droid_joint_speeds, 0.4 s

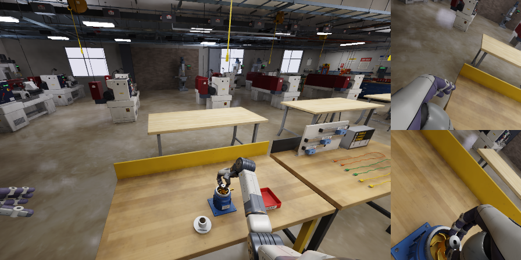R joints 26 24 33 73 -153 79 143, 564 -555 1016, 0 1 -100, 100 0 0, 17, tips 15 31 124, 24 63 125, 6 63 125, -10 43 56, -22 42 51. L joints 43 18 -3 107 48 -92 60, 611 144 1314, 9 -81 -58, -97 -20 14, 96, tips 15 12 123, 21 -106 124, 4 -106 125, -13 -107 122, -28 -104 102. Torso joints 897. Base. Camera 124 -53 1643, 75 -53 -40, -57 -82 0

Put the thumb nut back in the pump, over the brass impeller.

[-0.02, -0.08, 0.01, 0.11, -0.22, -0.06, 0.32, 0.98, 0.000, 0.000, 0.000, 0.000, 0.000, 0.000, 0.000, 0.000, 0.000, 0.000, 0.000, 0.000, 0.000, 0.000, 0.000, 0.00, 0.00, 0.00, 0.01, 0.00, 0.00, 0.00, 0.00, 0.000, 0.000, 0.000, 0.000, 0.000, 0.000, 0.000, 0.000, 0.000, 0.000, 0.000, 0.000, 0.000, 0.000, 0.000, 0.001, 0.000, 0.000, 0.000]
